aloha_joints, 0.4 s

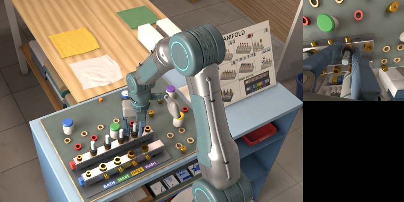R joints -1 23 123 0 35 -156, 465 7 81, -1 0 -100, -40 -92 0, 32. Torso joints 214. Base. Camera -330 502 1172, 59 -40 -70, -52 -85 5
[-0.015, 0.396, 2.151, 0.007, 0.607, -2.718, 0.36, 0.214, 0.000, 0.000, 0.000]

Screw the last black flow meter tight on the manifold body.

[-0.019, 0.402, 2.140, -0.003, 0.608, -2.985, 0.20, 0.214, 0.000, 0.000, 0.000]
